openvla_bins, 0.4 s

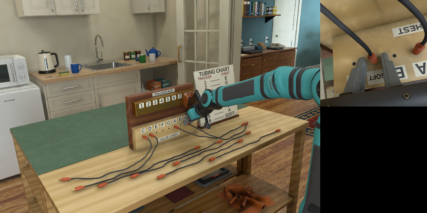R 138 77 1379, -40 48 78, -81 21 -55, 25. Base. Camera 568, -4 -95 -30

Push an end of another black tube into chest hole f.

131 125 122 129 130 130 59 128 128 128
